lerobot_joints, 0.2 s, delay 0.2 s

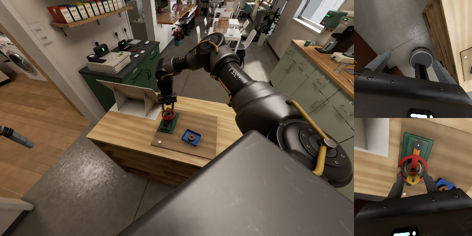R joints 98 27 -127 75 -60 15 -17, 608 -312 152, 0 0 -100, -39 -92 0, 50. L joints 119 36 -113 94 -83 23 144, 549 315 360, 0 0 -100, 0 -100 0, 110. Torso joints 872. Head -35 49. Camera 114 -44 715, 54 -37 -76, -57 -82 0
{"right_j1.pos": 98.2, "right_j2.pos": 27.3, "right_j3.pos": -126.5, "right_j4.pos": 74.9, "right_j5.pos": -60.1, "right_j6.pos": 15.4, "right_j7.pos": -17.5, "right_grip.pos": 45, "left_j1.pos": 119.1, "left_j2.pos": 36.3, "left_j3.pos": -113.5, "left_j4.pos": 93.8, "left_j5.pos": -83.2, "left_j6.pos": 22.7, "left_j7.pos": 144.0, "left_grip.pos": 100, "t1.pos": 872.4, "pan.pos": -34.5, "tilt.pos": 49.5}

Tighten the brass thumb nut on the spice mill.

{"right_j1.pos": 98.6, "right_j2.pos": 27.5, "right_j3.pos": -126.4, "right_j4.pos": 75.3, "right_j5.pos": -60.1, "right_j6.pos": 15.4, "right_j7.pos": -68.4, "right_grip.pos": 45, "left_j1.pos": 119.4, "left_j2.pos": 36.2, "left_j3.pos": -113.5, "left_j4.pos": 93.6, "left_j5.pos": -83.5, "left_j6.pos": 23.0, "left_j7.pos": 143.8, "left_grip.pos": 100, "t1.pos": 869.2, "pan.pos": -34.5, "tilt.pos": 49.4}
